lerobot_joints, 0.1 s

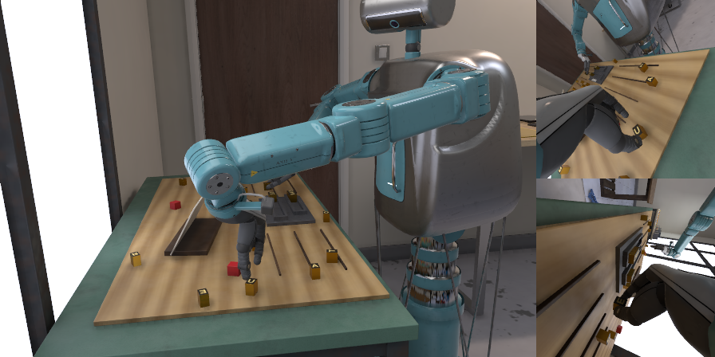R joints 52 79 -77 136 7 -20 -7, 437 -214 46, 80 -1 -60, 2 100 0, 3, tips 15 33 124, 16 59 125, 7 44 65. L joints 91 34 -88 18 119 -107 -128, 542 400 64, 0 0 -100, 41 91 0, 27, tips 15 -18 124, 15 -76 125, 6 -44 74. Torso joints 269. Base. Camera 587 1141 401, -10 -97 -24, -99 12 -4
{"right_j1.pos": 51.6, "right_j2.pos": 79.3, "right_j3.pos": -77.4, "right_j4.pos": 135.9, "right_j5.pos": 6.9, "right_j6.pos": -20.4, "right_j7.pos": -7.1, "right_grip.pos": 3, "right_thumb_x.pos": 15.4, "right_thumb_y.pos": 33.2, "right_thumb_z.pos": 123.8, "right_index_x.pos": 15.7, "right_index_y.pos": 59.0, "right_index_z.pos": 125.1, "right_middle_x.pos": 6.9, "right_middle_y.pos": 44.0, "right_middle_z.pos": 64.6, "left_j1.pos": 91.3, "left_j2.pos": 33.7, "left_j3.pos": -87.9, "left_j4.pos": 17.7, "left_j5.pos": 118.8, "left_j6.pos": -106.9, "left_j7.pos": -127.9, "left_grip.pos": 28, "left_thumb_x.pos": 15.4, "left_thumb_y.pos": -18.0, "left_thumb_z.pos": 124.5, "left_index_x.pos": 15.0, "left_index_y.pos": -75.6, "left_index_z.pos": 125.4, "left_middle_x.pos": 6.2, "left_middle_y.pos": -43.6, "left_middle_z.pos": 73.7, "t1.pos": 269.4, "forward.pos": 0.0, "left.pos": 0.0, "turn_left.pos": 0.0}

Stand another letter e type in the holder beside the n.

{"right_j1.pos": 64.7, "right_j2.pos": 78.5, "right_j3.pos": -85.3, "right_j4.pos": 134.1, "right_j5.pos": 34.4, "right_j6.pos": -21.9, "right_j7.pos": -23.6, "right_grip.pos": 0, "right_thumb_x.pos": 16.1, "right_thumb_y.pos": 43.5, "right_thumb_z.pos": 120.7, "right_index_x.pos": 17.7, "right_index_y.pos": 48.8, "right_index_z.pos": 122.1, "right_middle_x.pos": 6.8, "right_middle_y.pos": 43.9, "right_middle_z.pos": 63.8, "left_j1.pos": 91.3, "left_j2.pos": 33.6, "left_j3.pos": -87.9, "left_j4.pos": 17.5, "left_j5.pos": 118.8, "left_j6.pos": -106.9, "left_j7.pos": -128.1, "left_grip.pos": 28, "left_thumb_x.pos": 15.6, "left_thumb_y.pos": -18.6, "left_thumb_z.pos": 124.2, "left_index_x.pos": 15.0, "left_index_y.pos": -75.2, "left_index_z.pos": 125.3, "left_middle_x.pos": 6.1, "left_middle_y.pos": -43.7, "left_middle_z.pos": 73.9, "t1.pos": 269.4, "forward.pos": 0.0, "left.pos": -0.1, "turn_left.pos": 0.0}
